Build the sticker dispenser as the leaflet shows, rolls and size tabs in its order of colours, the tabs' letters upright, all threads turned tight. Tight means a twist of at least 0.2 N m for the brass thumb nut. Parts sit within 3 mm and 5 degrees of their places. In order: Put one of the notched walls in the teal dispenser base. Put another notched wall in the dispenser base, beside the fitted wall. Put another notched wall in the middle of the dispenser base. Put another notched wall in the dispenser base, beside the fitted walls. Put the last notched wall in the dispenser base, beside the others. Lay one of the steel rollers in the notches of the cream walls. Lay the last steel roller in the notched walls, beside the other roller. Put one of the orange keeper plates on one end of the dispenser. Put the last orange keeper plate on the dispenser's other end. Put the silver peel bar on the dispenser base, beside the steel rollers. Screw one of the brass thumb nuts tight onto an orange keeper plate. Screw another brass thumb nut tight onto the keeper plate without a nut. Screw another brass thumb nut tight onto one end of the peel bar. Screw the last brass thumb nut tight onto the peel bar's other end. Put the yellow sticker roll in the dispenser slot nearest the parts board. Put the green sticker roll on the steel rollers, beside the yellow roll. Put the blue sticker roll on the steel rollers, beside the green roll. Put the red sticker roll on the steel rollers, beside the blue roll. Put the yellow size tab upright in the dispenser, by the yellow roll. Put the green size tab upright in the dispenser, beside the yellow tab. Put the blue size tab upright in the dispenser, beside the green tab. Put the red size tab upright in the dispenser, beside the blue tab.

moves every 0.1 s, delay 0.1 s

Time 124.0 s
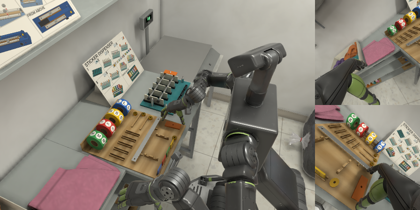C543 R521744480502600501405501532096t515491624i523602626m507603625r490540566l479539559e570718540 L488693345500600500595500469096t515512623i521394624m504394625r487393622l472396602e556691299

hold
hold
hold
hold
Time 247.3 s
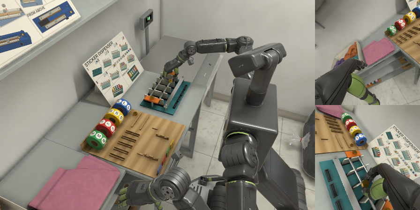C543 R523728552503600499403502475017t515531624i524564625m506561625r490542556l478541551e620675558 L488693345500600500595500469096t515512623i521394624m504394625r487393622l472396602e557691299

R522503529500468500500
R522502530501468500500
R522503530501468499500
R521503528501469499500
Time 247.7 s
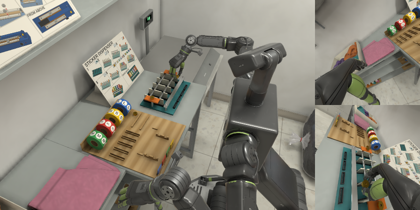C543 R534729565503600499426501433017t515531624i524564625m506561625r490542556l478541551e616674559 L488692345500600500595500469096t515512623i521394624m504394625r487393622l472396602e557691299

R519504524500472499500
R514509518500479499500
R507514510501488499500
R503513504501495499500
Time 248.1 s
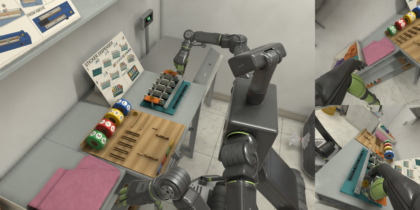C543 R541732575503600499454500411017t515531624i524564625m506561625r490542556l478541551e608673560 L488693345500600500595500469096t515512623i521394624m504394625r487393622l472396602e557691299

R501506501501498499500t499508498i499495499r500501499
hold
hold
hold
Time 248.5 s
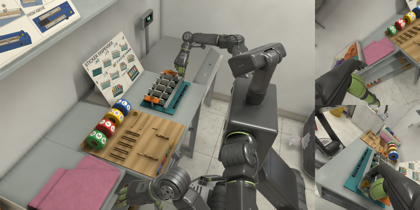C543 R542735575504600500457502410016t514531624i524563625m506561625r490543556l478541551e607673560 L488693345500600500595500469096t515512623i521394624m504394625r487393622l472396602e557691299

hold
R499499499
hold
R499499499
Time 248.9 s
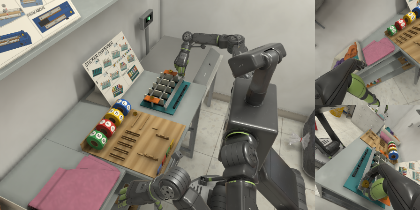C543 R542735575504600500457502410016t514531624i523563625m506561625r490543556l478541551e607673560 L488693345500600500595500469096t515512623i521394624m504394625r487393622l472396602e557691299

hold
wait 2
Rt502508498
hold
hold
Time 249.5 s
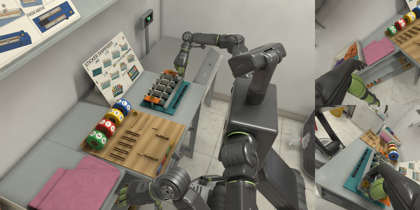C543 R542735575504600500457502410017t515531625i524563625m506561625r490543556l478541551e607673560 L488693345500600500595500469096t515512623i521394624m504394625r487393622l472396602e557691299

hold
hold
R501501500499500500500
R502503500
R501504500
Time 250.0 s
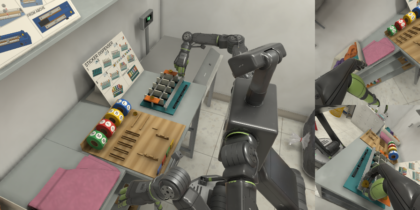C543 R542735575504600499457501410017t515531625i524563625m506561625r490543556l478541551e607673560 L488693345500600500595500469096t515512623i521394624m504394625r487393622l472396602e557691299

R500504500
R500504500
R500504500
R500503500
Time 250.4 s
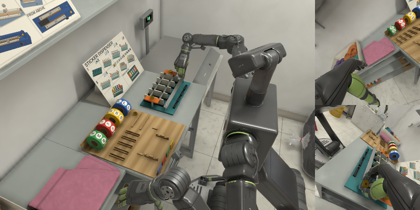C543 R542737575504600499457501410017t515531625i524563625m506561625r490543556l478541551e607673560 L488693345500600500595500469096t515512623i521394624m504394625r487393622l472396602e557691299

hold
hold
R500502500
R500503500500499500500
Rt500508498m501497499
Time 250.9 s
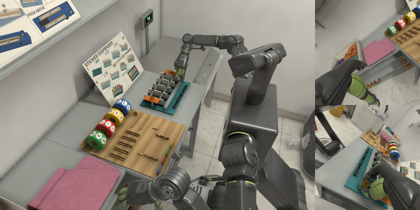C543 R542738575504600499457501410016t515531625i523563625m506561625r490543556l478541551e606673560 L488693345500600500595500469096t515512623i521394624m504394625r487393622l472396602e557691299

hold
R500502500
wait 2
R501501500500511499500t500510497i499494498
R501499500500523499500t500511497
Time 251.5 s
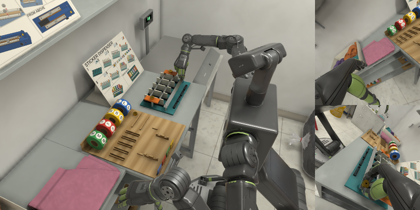C543 R542738575505600499452501412016t514530624i523563625m507561625r490543556l478541551e608674560 L488693345500600500595500469096t515512623i521394624m504394625r487393622l472396602e557691299

R502499501500535500500m499496499
R502499501500545500500t502511497
R502498500500548501500t503510497
R501498500500547501500
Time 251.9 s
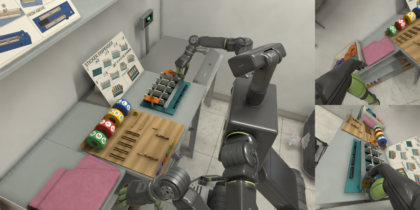C543 R542738575504600498410503457016t512531624i523563625m507562625r490543556l478541551e626679556 L488693345500600500595500469096t515512623i521394624m504394625r487393622l472396602e557691299

R501499500500544500500
R501498499500540500500t504509498m500494497
R501498499500539500500
R500498498500538500500e510503495
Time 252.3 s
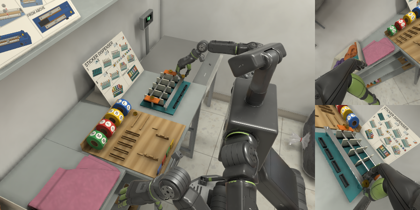C543 R543738575503600498401503512016t514532624i524564625m506562625r490543556l478541551e637681552 L488692345500600500595500469096t515512623i521394624m504394625r487393622l472396602e557691299

R500498498500537500500
R500499498500538500500
R500499497500540499500
R500499497500543499500
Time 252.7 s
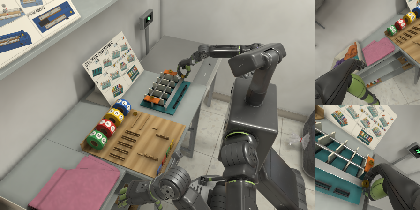C543 R543738575502600498424502565016t514532624i524564625m506562625r490543556l478541551e636681553 L488692345500600500595500469096t515512623i521394624m504394625r487393622l472396602e556691299

R500500497500546499500
R500501497500549499500
R499501497500550499500i499492498m500494498
R499501498500551498500e447487510 Le500501500
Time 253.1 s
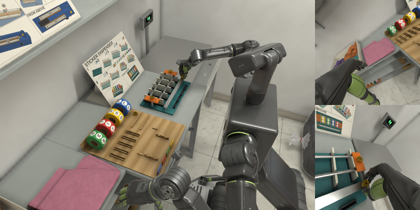C543 R543738575500600500494500600016t515532624i524564625m507562625r490543556l478541551e620677558 L488692345500600500595500469096t515512623i521394624m504394625r487393622l472396602e556691299

R499502498499551498500
R499502498500551498500
R499502498500551498500
R499502499499548498500e462497498
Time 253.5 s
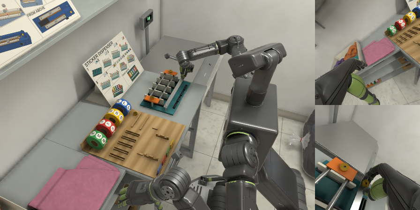C543 R543738575501600502565498576016t515531624i524564625m507561625r490543556l478541551e599674560 L488693345500600500595500469096t515512623i521394624m504394625r487393622l472396602e556691299

R499502499499539498500
R499503499499528499500t501507498i499495498m500497499
R499503499498515499500t500502500i500499500m500499500
R499502500498505499500t500499500i500502500m500501500
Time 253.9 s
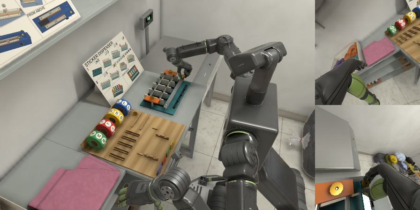C543 R542738575502600501591498542016t515531624i524564625m507561625r490543556l478541551e591673559 L488693345500600500595500469096t515512623i521394624m504394625r487393622l472396602e557691299

Rt500497500i500504500m500504500
Rt500494500i500505500m500506500r500500501
Rt500492500i500505500m500507500r500497503l501498503
Rt501492500i500502500r500498506l500498505
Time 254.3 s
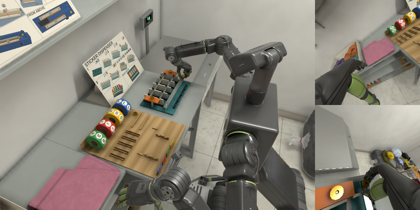C543 R542738575502600500591498540025t515528624i524569625m507567625r490542557l478541551e590674559 L488693345500600500595500469096t515512623i521394624m504394625r487393622l472396602e557691299

Rt501493500r500499504l500499504
Rm499500500r500500506l500500502
R500500500499498499500l500501503
R500497501500489499500t500500501r500500504
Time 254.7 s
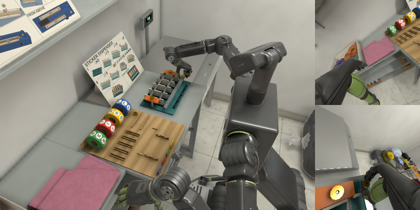C543 R542738575503600500591497541033t515522624i524570625m506570625r490540563l478540555e590674559 L488693345500600500595500469096t515512623i521394624m504394625r487393622l472396602e557691299

R500495502501477500500t500502500
R501495501501464501500t500503500l500500501
R502495500500454501500
R501495500500450500500
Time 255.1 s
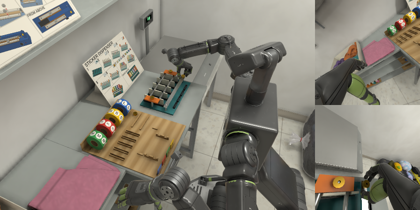C543 R542737575503600500559498581031t516524624i524570625m506569625r490540566l478540558e600674560 L488693345500600500595500469096t515512623i521394624m504394625r487393622l472396602e557691299

R501496500500449500500l501500501
R501497499500450500500
R500498499500450500500l501499501
R500499500499450501500e549512489
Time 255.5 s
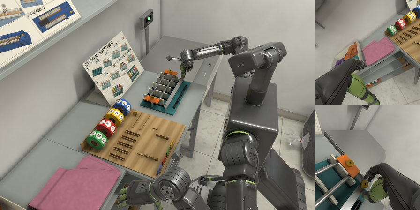C543 R542736575504600501496500600030t516524624i524570625m506569625r490540566l479540559e620676558 L488693345500600500595500469096t515512623i521394624m504394625r487393622l472396602e557690299

R501499501499450501500e546516486 Le497502501
R501498501500452501500
R499499500500455501500e527503490
R500500501499458501500
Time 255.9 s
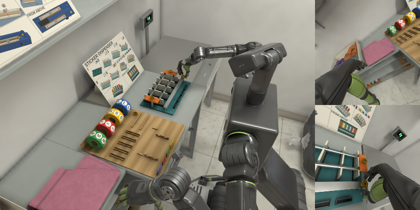C543 R543736575504600501423503564030t516524624i524570625m506569625r490540566l479539559e636680553 L488692345500600500595500469096t515512623i521394624m504394625r487393622l472396602e556691299

R500499502499461501500
R499499502500464501500
R499500502500464501500
R499500502499463500500
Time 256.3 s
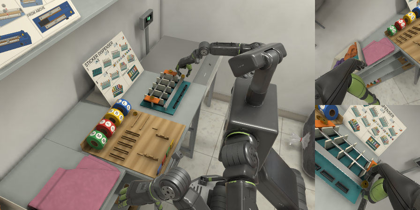C543 R543736575503600500402503517030t516524624i524570625m506569625r490540566l479539559e637680552 L488692345500600500595500469096t515512623i521394624m504394625r487393622l472396602e556691299

R499500502500461500500
R498501501500458500500
R498502500500454500500
R499504499500451500500
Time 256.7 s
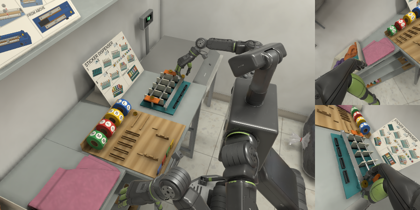C543 R543737575503600500414503449030t516524624i524570625m506569625r490540566l479539559e625678557 L488692345500600500595500469096t515512623i521394624m504394625r487393622l472396602e556691299

R499504499500454500500t499509500i500492500m500491500
R499503500500463500500t500502500i499500500m500499500
R499502500500475500500t500501500i500499500m500499500
R500501500500488500500t500503500i500496500m501500500
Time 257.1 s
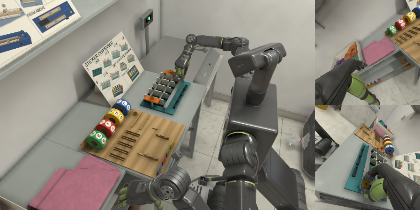C543 R543738575503600500452501412023t515528624i524567625m506566625r490540566l479539559e610676560 L488693345500600500595500469096t515512623i521394624m504394625r487393622l472396602e556691299

Rt500504500i500496500m500501500
Ri500496500m500501500
Rt500501500i500499500m500499500
R500499499500505499500t501505498i499497499m500496499r500500499l500500499
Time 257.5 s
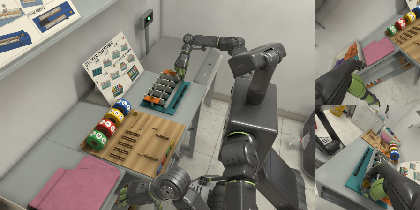C543 R543738575502600500458501409021t515530624i524564626m506567625r490540566l479539559e609676560 L488692345500600500595500469096t515512623i521394624m504394625r487393622l472396602e556691299

R500499500500516499500t501509497i499495498m500494498r500500497l500500497
R501499500500529500500t501510497l501500497
R501498500501542500500i499495499m500496499r500500497
R501497500501550500500t502509498r500500497l501501498
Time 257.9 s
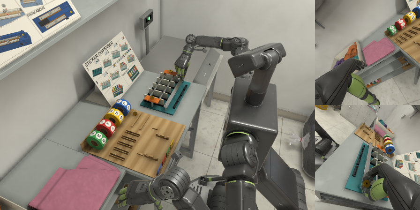C543 R543738575504600500431502428018t514531624i524564625m506564624r490540563l479539557e620677558 L488693345500600500595500469096t515512623i521394624m504394625r487393622l472396602e556691299

R501496500500548501500t502509498i499494499l500500498
R500497500500545501500m499495498r500500497l500500498e533507488 Le500501500
R499498500501542501500t501507498m499493497l500500498
R500498500501539501500r500501497l500501498
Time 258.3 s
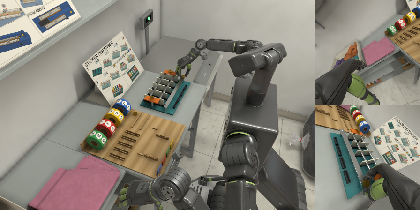C543 R543738575504600500400504499017t516532624i524564626m506565625r490540560l479540554e635679553 L488693345500600500595500469096t515512623i521394624m504394625r487393622l472396602e556691299

R500498500500537500500i499494498l500501498
R500498500500537500500r500501498
R500498499500537500500
R500499499500537500500r500501499l500501499
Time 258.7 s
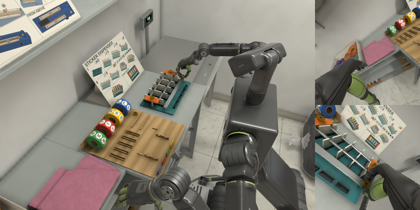C543 R543738575503600500415503553017t516532624i524564625m506565625r490541557l478541552e637679552 L488693345500600500595500469096t515512623i521394624m504394625r487393622l472396602e556691299

R500499499500541500500
R500500499500546499500
R500500500500550499500r499501499
R500500500500554499500
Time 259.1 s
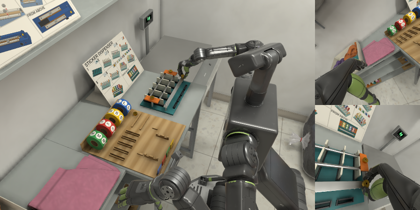C543 R542737575502600500468501595017t516532624i524564625m506565625r490542556l478542551e625678557 L488693345500600500595500469096t515512623i521394624m504394625r487393622l472396602e556691299

R500501500500555499500e446494511 Le500499500
R500501500500556499500
R500501501500557499500
R500501501500556499500
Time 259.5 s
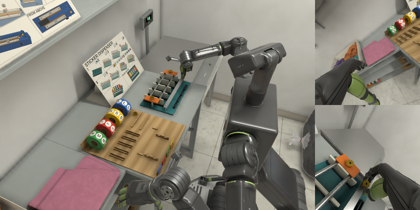C543 R542737575502600501541499591017t516531624i524563625m506564624r490542556l478542551e603676560 L488693345500600500595500469096t515512623i521394624m504394625r487393622l472396602e556691299

R500501500500550499500
R500501500500540499500e473501496
R501501500500526500500t500505499i499498499m500498499
R501501500500512500500t500501500i500499500m500499500e493497499 Le500499500
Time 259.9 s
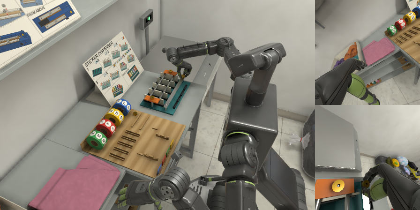C543 R542737575503600501589497545017t515531624i524563625m506564624r490542556l478542551e591676559 L488693345500600500595500469096t515512623i521394624m504394625r487393622l472396602e556691299

R501500500500498500500t500498500i500502500m500502500
R501499500500483500500t500496500i500504500m500504500
R501499500499468500500i500504500m500504500
R501497500499455500500m500502500
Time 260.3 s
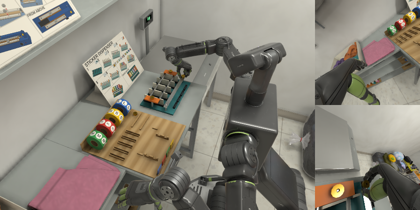C543 R542737575503600501583497556023t516528624i524565625m506567624r490542556l478542551e594675560 L488693345500600500595500469096t515512623i521394624m504394625r487393622l472396602e556691299

R501495500500447501500t500498500i500502500r500499502l500499502
R501495499500445501500i500502500m500501500r500499504l501498503
R501497499500444500500t500498500r501497505l501498505
R500498500500444500500r500499506l500499503
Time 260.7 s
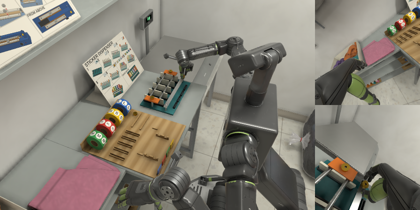C543 R542736575503600500518499598028t515526624i524568625m506568624r490541559l478540553e614676559 L488693345500600500595500469096t515512623i521394624m504394625r487393622l472396602e556691299

R500498500499445501500m500501500l500500502
R501498500499447501500m500500501r500501503l500500502e547507485
R500498501500450502500m500500501r500500502
R499498501500457502500r500500502
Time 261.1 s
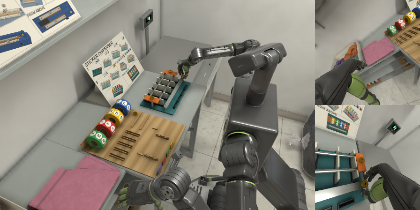C543 R543736575504600500440503580029t515525624i524569625m506569625r490540564l478539557e634679554 L488693345500600500595500469096t515512623i521394624m504394625r487393622l472396602e556691299

R499498501500462501500l501500502
R499499502499464501500
R499499503499463501500
R500500502500463501500
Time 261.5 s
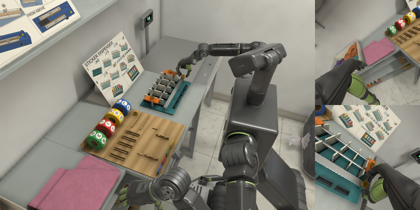C543 R543736575504600500403504525029t515525624i524569625m506569625r490540566l479539559e637679552 L488692345500600500595500469096t515512623i521394624m504394625r487393622l472396602e556691299

R499500501500462501500
R499500501500460500500
R499501501500458500500
R499503500500454500500
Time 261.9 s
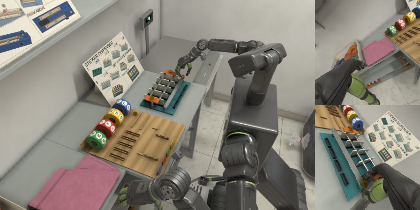C543 R543737575503600500407503464029t515525624i524569625m506569625r490540566l479539559e629678556 L488692345500600500595500469096t515512623i521394624m504394625r487393622l472396602e556691299

R498504499500449500500m500498500
R498504499500452500500t500509501i500491501m500495500
R498503500500463500500m500495500
R500501500500477500500t500504500i500495500m500495500
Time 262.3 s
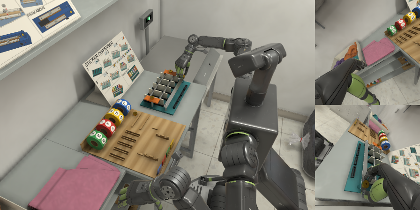C543 R542738575503600499450501413019t515530625i524564626m506565626r490540566l479539559e611678560 L488693345500600500595500469096t515512623i521394624m504394625r487393622l472396602e556691299

Rt500502499i499496499m500499500
R500500500t500506498i499495498m500498499
Rt500510497i499493498m500497498r500500497l500500497
hold
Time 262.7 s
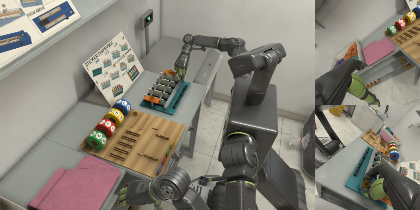C543 R543738575503600499457501410018t516530625i524563626m506564625r490540566l479539559e609678560 L488693345500600500595500469096t515512623i521394624m504394625r487393622l472396602e556691299

Rr500500497
R500499500500502500500r500500497l501501498
R500499500500511500500l501501498
R501499500500523500500r500500497l501501498
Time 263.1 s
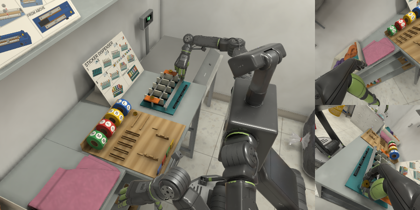C543 R543738575503600499450501413017t515531624i525563626m506563625r490540561l479540555e611678560 L488693345500600500595500469096t515512623i521394624m504394625r487393622l472396602e556691299

R501498500501537500500r500500497l500500498
R501497500501546500500
R501497500500548500500t502509498i498493498m500496499r500501497l500500498
R500497501500546501500t503510497m500495498l500501498
